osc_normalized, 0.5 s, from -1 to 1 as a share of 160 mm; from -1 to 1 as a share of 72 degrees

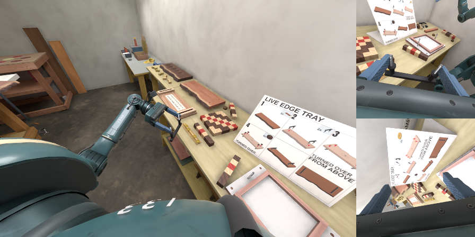R 399 -452 338, 68 21 -70, -70 -9 -71, 110. L 470 201 200, -1 -96 -29, -100 0 3, 101. Base. Camera 107 32 576, 70 28 -66, 38 -93 0

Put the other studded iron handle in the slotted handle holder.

[-0.110, -0.736, -0.432, 0.207, 0.123, -0.429, -1.00, 0.000, 0.000, 0.000, 0.000, 0.000, 0.000, -0.67, 0.000, 0.000, 0.000]
